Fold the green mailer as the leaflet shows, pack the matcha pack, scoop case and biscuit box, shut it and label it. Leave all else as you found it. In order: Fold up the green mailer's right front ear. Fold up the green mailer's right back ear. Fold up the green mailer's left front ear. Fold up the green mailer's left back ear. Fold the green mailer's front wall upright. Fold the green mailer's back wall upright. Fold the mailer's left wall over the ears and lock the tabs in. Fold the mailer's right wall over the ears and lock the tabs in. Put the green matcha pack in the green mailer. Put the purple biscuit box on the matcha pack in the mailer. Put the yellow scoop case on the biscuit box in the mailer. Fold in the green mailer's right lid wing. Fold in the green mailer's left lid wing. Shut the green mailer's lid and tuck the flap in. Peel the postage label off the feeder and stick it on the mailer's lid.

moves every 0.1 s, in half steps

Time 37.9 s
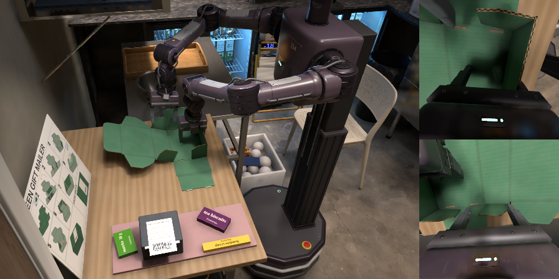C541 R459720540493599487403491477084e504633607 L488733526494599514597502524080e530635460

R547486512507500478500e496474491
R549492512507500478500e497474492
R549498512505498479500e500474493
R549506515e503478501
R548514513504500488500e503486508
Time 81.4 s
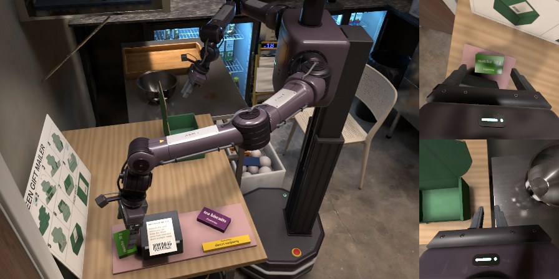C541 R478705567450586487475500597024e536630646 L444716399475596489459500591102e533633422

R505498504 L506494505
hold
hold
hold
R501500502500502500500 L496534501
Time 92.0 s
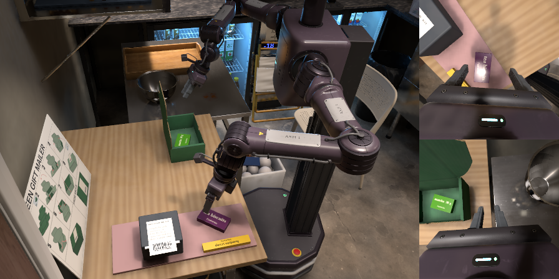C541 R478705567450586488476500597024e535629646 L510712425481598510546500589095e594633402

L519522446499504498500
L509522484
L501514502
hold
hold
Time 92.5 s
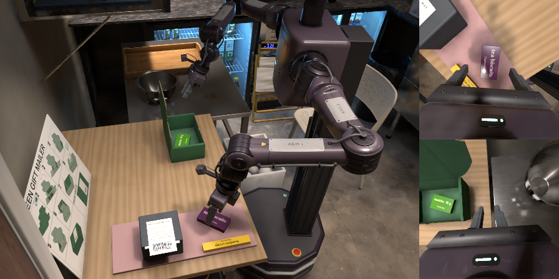C541 R478705567450586488476500597024e535629646 L512716420482598510547500588095e596633403

hold
hold
hold
L501496504
R501498504 L500496507
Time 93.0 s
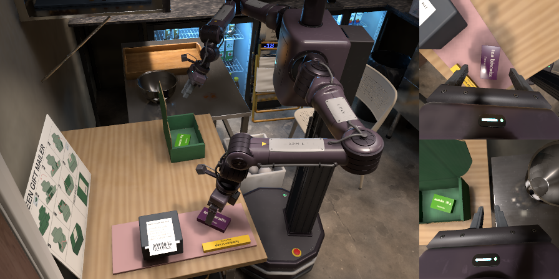C541 R478705567450586488476500597024e535629646 L512716420482598510547500588095e596633403

hold
hold
R504500502
hold
L499518503
L496552508
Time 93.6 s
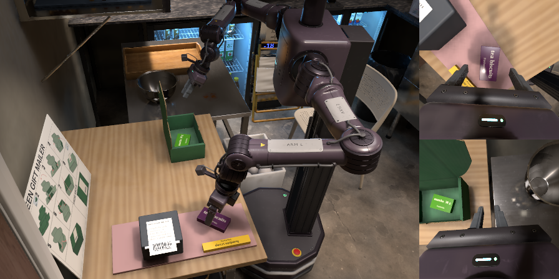C541 R479705568450586488476500597024e536629646 L511719421482598510547500588095e595633403

L496566508
L498556504498500501500
R503500501498500501500 L502534503
L504512502
hold
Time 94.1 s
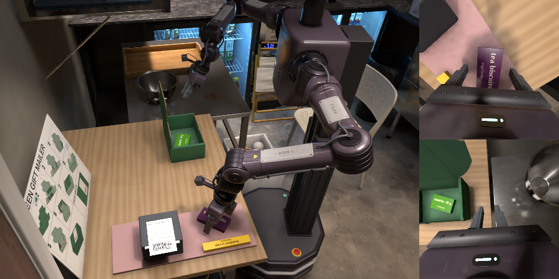C541 R479705567450586487476500597024e536630646 L511730422482598509547500588095e591632402

hold
R501498502
L501498502500500500460
L501498502500500500460
L501498502500500500460
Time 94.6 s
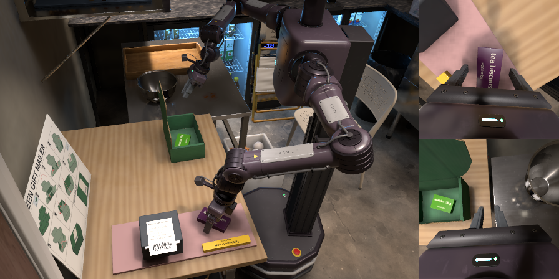C541 R478705567450586487476500597024e536630646 L511730422482598509547500588095e591632402

hold
L503498501500500500460
L503498501500500500471
hold
hold
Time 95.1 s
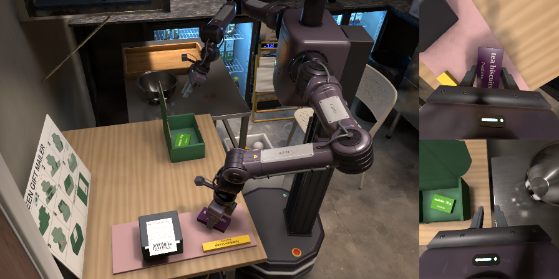C541 R478705567450586487476500597024e536630646 L511730421482598510547500588052e590632402

hold
hold
hold
L502498503500500500494
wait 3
L501476502
L500454507498502501500
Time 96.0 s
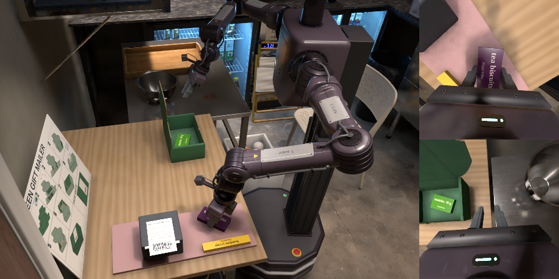C541 R478705567450586487476500597024e536630646 L511728422482598510547500588050e591632402

L493442536498506501500
L483438567500510500500
L476442582500514500500
L475454587500518500500
L474470593502522499500
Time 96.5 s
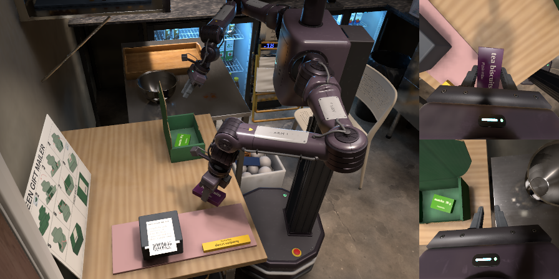C541 R478705568450586487476500597024e536630646 L506713438482598511556501583050e584631402

L473482598502526499500
Re498500497 L472488601500528500500e407482512
L473492603500528500500
L470492602500528500500
L472494601500528500500
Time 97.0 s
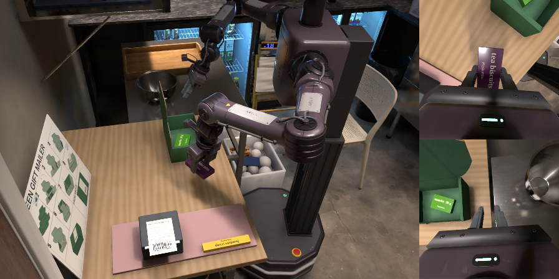C541 R478705567450586487476500597024e536629646 L497711466487598515576500565050e559626406

L472492601501528502500
L474492600501528502500e409482552
L474492600500528500500
L471492600500528500500
L472494601501528502500
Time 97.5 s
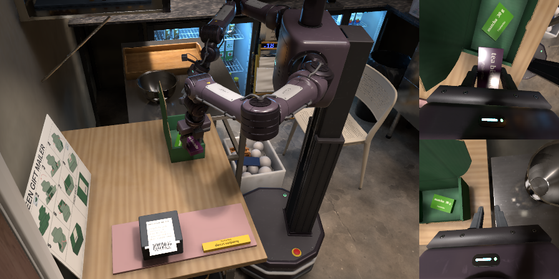C541 R478705568450586487476500597024e536630646 L489709493491598518590500543050e534623421

L473496598501528502500
L475502595500524500500e434494584
L477512588500518500500
L484534569501510502500
L490558546
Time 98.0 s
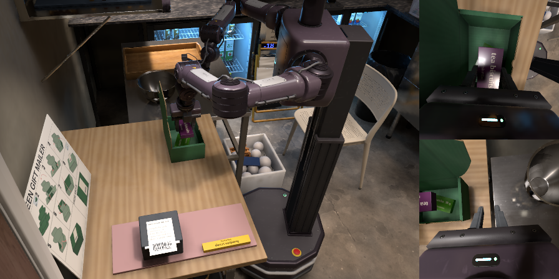C541 R478705568450585487476500597024e536629646 L482713518495598519597500524050e518623441

R503498498 L495566521
L499562503
L502546496
L502528496
L503512498
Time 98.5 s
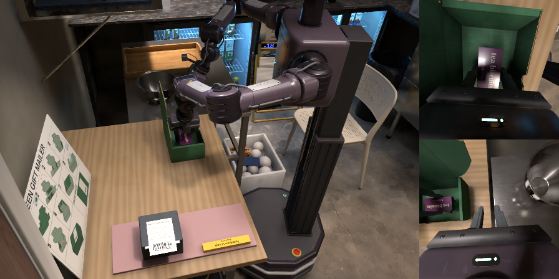C541 R479705568450586487476500597024e536629646 L481727521495598520597500524050e516631446

hold
hold
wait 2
R502498496
hold
hold
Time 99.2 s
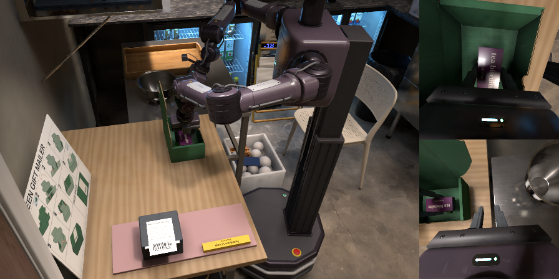C541 R479705567450585487476500597024e536629646 L481728521495598520597500524050e516632446

hold
L502500499500500500512
hold
hold
hold
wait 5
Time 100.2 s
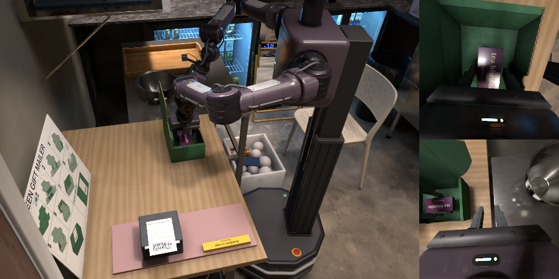C541 R479705567450585487476500597024e536629646 L481728521495598520597500524062e516632446

hold
L503498498
L504498495
hold
hold
hold
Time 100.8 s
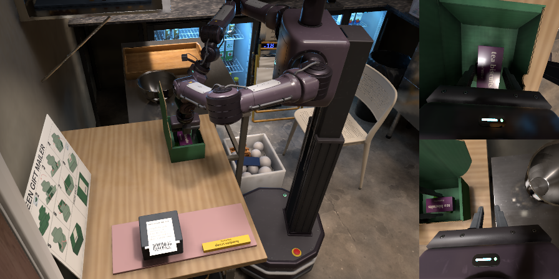C541 R479705567450585487476500597024e536629646 L481728520495598520597500524062e516632445

L503468501e498478501
L503436501
L510424500
L519432497500498500500
L524456464500486500500
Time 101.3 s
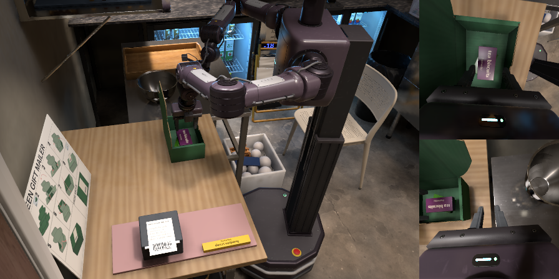C541 R479705568450585487476501597024e536629646 L483712520494598520597501526062e518624442

L527482426500472500500
L530494409500464500500e550500427
L531496407500464500500e554498434
L530496409500464500500e560502435
L529496410500464500500e567506435
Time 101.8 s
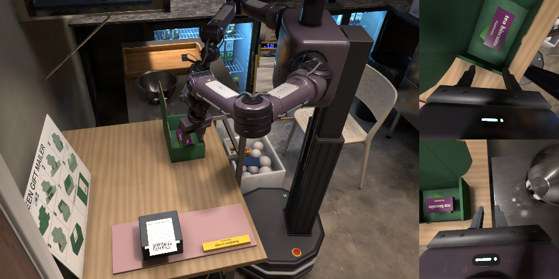C541 R479705567450585487476500597024e536629646 L491710495487598517582501557062e533624423

L530498412500464500500e568506444
L530498412499464498500
L529494410499466498500
L529494410500466500500
L529496410500464500500
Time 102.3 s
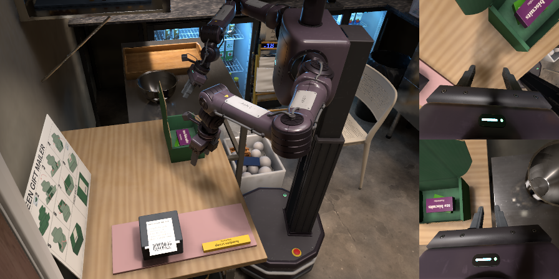C541 R479705567450586487476500597024e536629646 L499710470483598512558500581062e555626408

L531496411500464500500
L531496411500464500500
L531496411500464500500
L530496412500464500500
L530494412499464498500
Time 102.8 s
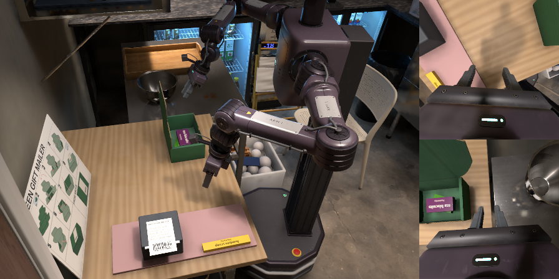C541 R479705567450585487476500597024e536629646 L507709445479598506527500596062e580630402

L530496409499464498500e569514502
L530498409498466501500e567520506
L530502409498468501500
L532508408500470500500
L534512407500472500500
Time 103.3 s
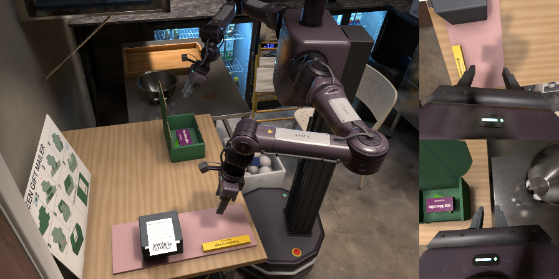C541 R479705567450586487476500597024e536629646 L515710419479598500496500600062e599634403

L534512407500474500500
L532512405498474501500
L531514411497474499500
L522518447499484498500
L509520484
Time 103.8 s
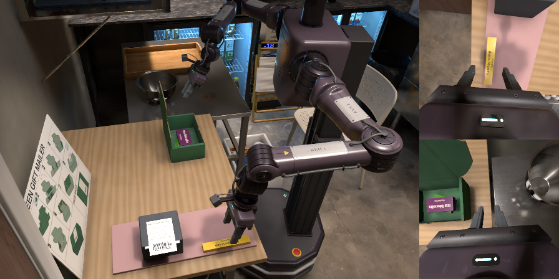C541 R479705567450585487476500597024e536629646 L522715399480598496477500597062e608634406

L501512502498500501500
L501502504
hold
hold
hold
hold
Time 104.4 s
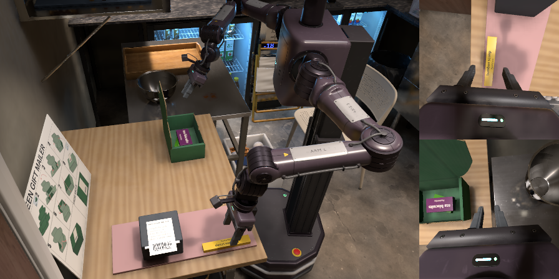C541 R479705567450586487476500597024e536630646 L522716399479598495477500597062e608634406

R502500503 L499498503
R501500504 L499498506
hold
hold
hold
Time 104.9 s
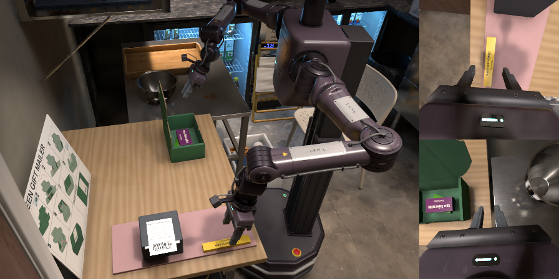C541 R478705567450586487476500597024e536630646 L521716400479598495477500597062e608634406

R504498502 L497532502
R504496502502498499500 L492564503
R501498502 L495564503502500499500
R500500500500500500500 L499546503
L502522503
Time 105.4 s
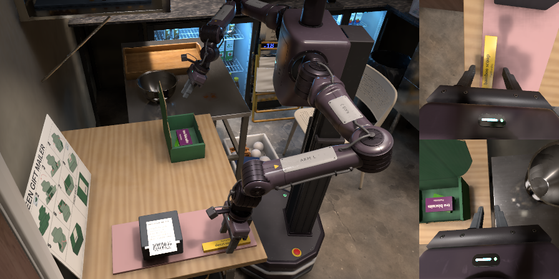C541 R478705567450586487475500597024e536629646 L520729400480598496477499597062e603632404

L504504502
R503498505
R502498503
L501498502498500501460
L501498502498500501460
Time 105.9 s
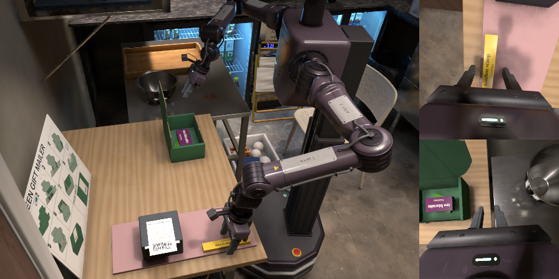C541 R479705567450586487475500597024e536629646 L520730400480598495477500597062e603632404

L501498502500500500460
hold
L503498501500500500472
hold
hold
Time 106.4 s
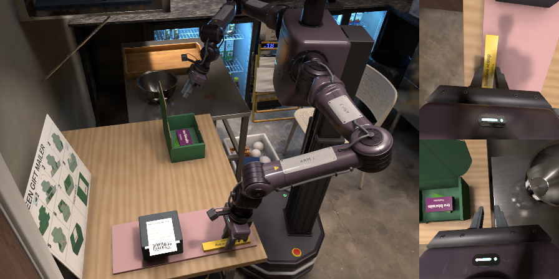C541 R479705567450586487475500597024e536629646 L520730400480598495477500597025e603632404

hold
L502498503500500500493
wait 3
L501478502
L500456507
L490444538500506500500
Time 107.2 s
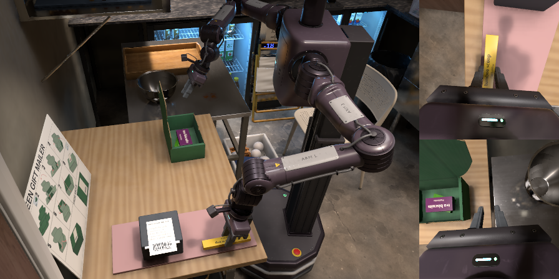C541 R478705567450586487475500597024e536629646 L520725400480598495477500597024e604632405

L478442571500514500500
L472446584500520500500e471502493
L474452586500522500500e464506493
L472466587500526500500
L474482586500532500500
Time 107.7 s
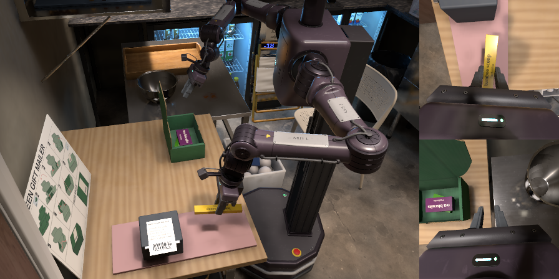C541 R478705568450586487475500597024e536629646 L512712422479598499496500600024e597633403

L474492586500536500500
L472494587500538500500
L473494588502538499500
L475494587502538499500
L475494587500536500500
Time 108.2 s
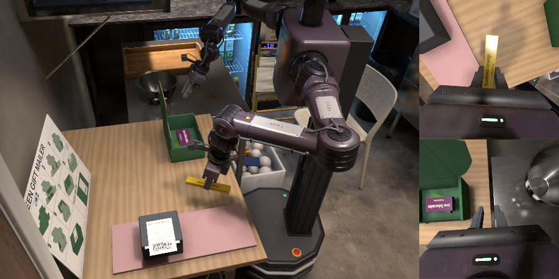C541 R478705567450586487475500597024e536629646 L505711445481598506531500595024e579630402

L475494587501536502500
L475494587501538502500
L474494586500536500500e415486524
L474494586500536500500e413486528
L474494586500536500500e414486537
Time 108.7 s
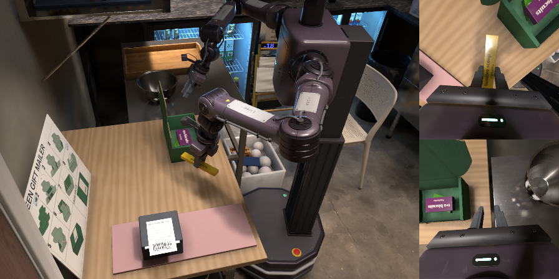C541 R478705568450586487475500597024e536629646 L497709469484598513562500579024e557627407

L475496587500536500500
L474494586501536502500
L475494585501538502500
L475494585501538502500
L475494585500536500500
